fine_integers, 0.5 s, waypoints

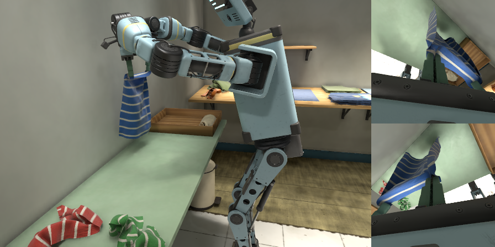R 510 96 390, 3 20 -98, -42 -89 -19, 2. L 519 269 393, 3 -19 -98, 41 -89 19, 2. Base. Camera -32 1307 548, 27 -91 -32, -96 -28 -3
50979,9607,39022,-28708,6417,234,231,51854,26914,39333,28811,6231,-222,219,0,0,0

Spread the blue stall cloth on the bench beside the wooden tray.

51710,10201,38461,-28441,7163,805,442,52608,27603,38859,28617,6911,-814,130,-2,12,0
